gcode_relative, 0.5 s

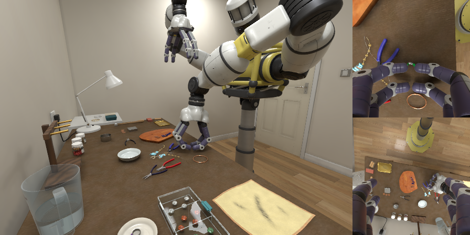R 571 0 509, 0 0 -100, -33 94 0, 202, tips 29 -117 235, 29 116 235, -29 116 235, -29 -116 235. L 625 290 8, 16 4 -99, -98 11 -16, 16, tips 29 21 210, 29 -21 210, -29 -16 207, -29 15 207. Camera 935 1043 381, -29 -93 -24, -95 31 -2

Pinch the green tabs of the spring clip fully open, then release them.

T2 G91 G1 X-0.7 Y-0.4 Z1.5 A0.0 B0.0 C0.0 S0.0
T2 M100 (thumb) 0.0 -3.5 -0.1
T2 M100 (index) 0.0 4.5 -0.6
T2 M100 (middle) 0.0 3.8 -0.4
T2 M100 (ring) 0.0 -2.2 -1.1
